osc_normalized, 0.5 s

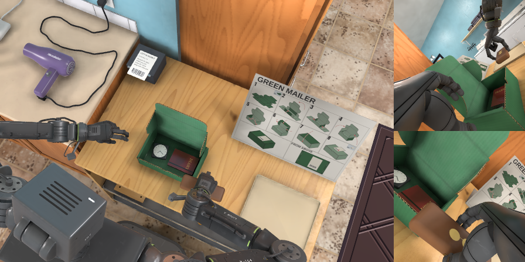R 375 -164 897, 0 0 -100, 100 5 0, 46, tips 12 10 104, 21 68 105, 6 68 105, -8 36 47, -18 35 43. L 402 157 935, 28 -49 -82, -41 71 -57, 46, tips 12 -10 105, 20 -68 105, 6 -69 106, -8 -34 55, -18 -33 50. Base. Camera 86 -252 2230, 33 13 -94, 41 -91 2

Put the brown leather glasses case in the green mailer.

[0.206, 0.659, -0.036, 0.000, 0.003, -0.022, 0.24, 0.016, 0.006, 0.000, 0.000, 0.000, 0.000, 0.000, 0.000, 0.000, 0.000, 0.000, 0.000, 0.000, 0.000, 0.000, 0.001, 0.005, -0.001, 0.000, 0.000, 0.000, -0.15, 0.000, 0.000, 0.000, 0.000, 0.000, 0.000, 0.000, 0.000, 0.000, 0.000, 0.000, 0.000, 0.000, 0.000, 0.000, 0.000, 0.000, 0.000]
